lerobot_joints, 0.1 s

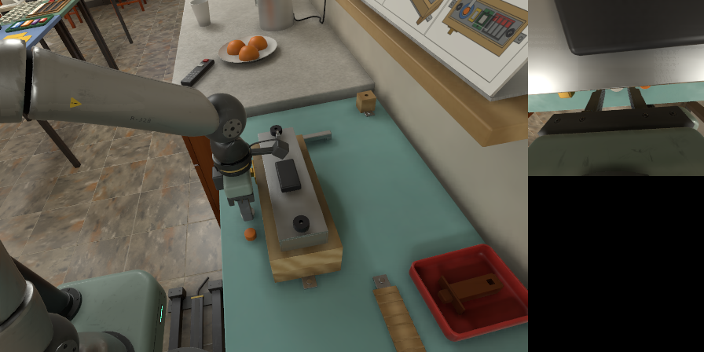R joints -76 13 -46 118 11 54 25, 374 237 29, 0 0 -100, 0 -100 0, 41. Torso joints 409. Camera 422 -174 524, 0 70 -71, 98 -13 -13
{"j1.pos": -76.2, "j2.pos": 12.8, "j3.pos": -45.7, "j4.pos": 117.6, "j5.pos": 11.4, "j6.pos": 54.0, "j7.pos": 24.5, "grip.pos": 37, "t1.pos": 409.4}

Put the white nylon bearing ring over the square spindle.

{"j1.pos": -75.6, "j2.pos": 14.0, "j3.pos": -45.1, "j4.pos": 118.5, "j5.pos": 12.1, "j6.pos": 52.0, "j7.pos": 24.0, "grip.pos": 37, "t1.pos": 409.4}
